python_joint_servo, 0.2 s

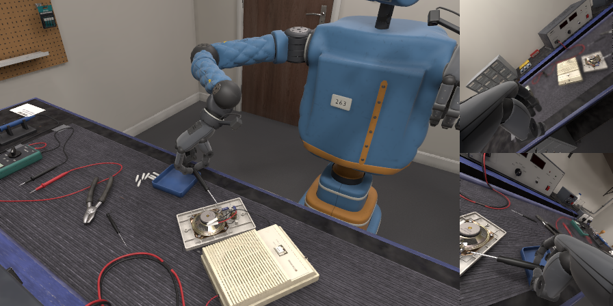R joints 90 48 -86 102 50 -89 95, 598 -291 47, 3 7 -100, 77 -64 -2, 0, tips 17 38 107, 25 60 109, 6 45 63, -14 43 56. L joints 113 51 -66 125 84 -104 71, 438 201 280, 0 0 -100, -100 0 0, 22, tips 17 -27 124, 25 -66 125, 6 -66 125, -14 -67 121. Torso joints 329. Camera 1105 159 548, -69 -46 -55, -55 83 0
right.servo_j([1.577, 0.839, -1.509, 1.776, 0.870, -1.552, 1.663])
right.gripper.move(0.000)
right.move_thumb(0.017, 0.038, 0.107)
right.move_index(0.025, 0.060, 0.109)
right.move_middle(0.006, 0.045, 0.063)
right.move_ring(-0.014, 0.043, 0.056)
left.servo_j([1.981, 0.882, -1.151, 2.185, 1.469, -1.814, 1.247])
left.gripper.move(0.022)
left.move_thumb(0.017, -0.027, 0.124)
left.move_index(0.025, -0.066, 0.125)
left.move_middle(0.006, -0.066, 0.125)
left.move_ring(-0.014, -0.067, 0.121)
torso.move(0.329)

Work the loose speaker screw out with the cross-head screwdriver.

right.servo_j([1.566, 0.840, -1.510, 1.778, 0.859, -1.540, 1.672])
right.move_thumb(0.019, 0.043, 0.104)
right.move_index(0.025, 0.054, 0.106)
left.move_ring(-0.015, -0.067, 0.121)
